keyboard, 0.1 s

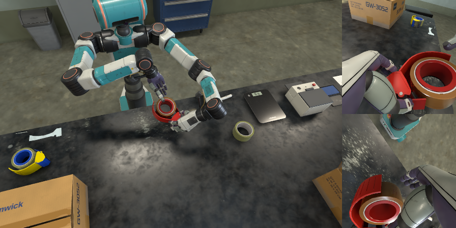R -27 779 621, 50 66 -56, -11 69 71, 93, tips 15 -12 121, 21 106 118, 4 108 122, -12 108 118, -28 104 97. L 41 830 535, -46 69 56, 67 -13 73, 50, tips 16 -14 123, 20 -80 123, 3 -79 123, -12 -74 119, -28 -75 108. Camera 946, 2 83 56, 100 -2 0

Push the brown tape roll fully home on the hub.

R> a1 s1 k3 q1 l1 L> d2 w2 i2 q2 x15
